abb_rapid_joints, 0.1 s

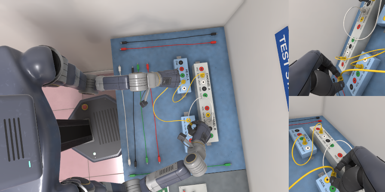R joints 28 39 -40 81 51 -77 -3, 556 -94 960, -16 32 -93, 89 46 1, 1, tips 16 35 124, 16 57 126, 7 45 63, -10 43 56, -22 42 51. L joints -16 15 -1 111 -16 -77 -19, 518 136 987, 30 37 -88, -89 43 -13, 1, tips 16 -34 125, 16 -57 126, 6 -44 66, -10 -42 58, -22 -40 53. Torso joints 644. Base. Camera 349 -27 2012, 2 11 -99, 97 -23 0
T_ROB_R: MoveAbsJ [27.8,39.2,-39.7,81.3,50.7,-77.0,-3.4], vmax, fine, tool0;
T_ROB_R: g_MoveTo 0.7;
T_ROB_R: Set_thumb [15.6,35.2,124.1];
T_ROB_R: Set_index [15.9,57.0,125.7];
T_ROB_R: Set_middle [6.8,44.7,63.2];
T_ROB_R: Set_ring [-9.7,43.0,56.4];
T_ROB_R: Set_little [-21.8,41.6,51.3];
T_ROB_L: MoveAbsJ [-16.4,15.0,-1.5,111.0,-15.9,-76.8,-18.8], vmax, fine, tool0;
T_ROB_L: g_MoveTo 1.4;
T_ROB_L: Set_thumb [15.7,-33.9,124.5];
T_ROB_L: Set_index [15.9,-56.7,125.7];
T_ROB_L: Set_middle [6.3,-44.0,65.8];
T_ROB_L: Set_ring [-9.8,-42.3,58.0];
T_ROB_L: Set_little [-21.8,-40.5,53.2];
Set_torso [644.4];
Set_base [0.0,0.0,0.0];

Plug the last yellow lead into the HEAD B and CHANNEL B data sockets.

T_ROB_R: MoveAbsJ [25.3,40.0,-36.9,69.7,60.4,-73.9,-12.1], vmax, fine, tool0;
T_ROB_R: g_MoveTo 0.0;
T_ROB_R: Set_thumb [17.6,50.1,119.1];
T_ROB_R: Set_index [18.1,42.7,120.9];
T_ROB_R: Set_middle [6.8,44.6,63.4];
T_ROB_R: Set_ring [-9.8,43.2,56.0];
T_ROB_R: Set_little [-21.4,41.7,51.6];
T_ROB_L: MoveAbsJ [-16.1,18.0,-1.0,109.6,-11.4,-78.1,-19.9], vmax, fine, tool0;
T_ROB_L: g_MoveTo 0.0;
T_ROB_L: Set_thumb [16.8,-40.8,122.8];
T_ROB_L: Set_index [16.9,-50.0,123.5];
T_ROB_L: Set_middle [6.3,-43.9,66.1];
T_ROB_L: Set_ring [-9.8,-42.0,58.1];
T_ROB_L: Set_little [-21.4,-40.4,53.6];
Set_base [0.1,-0.1,0.0];
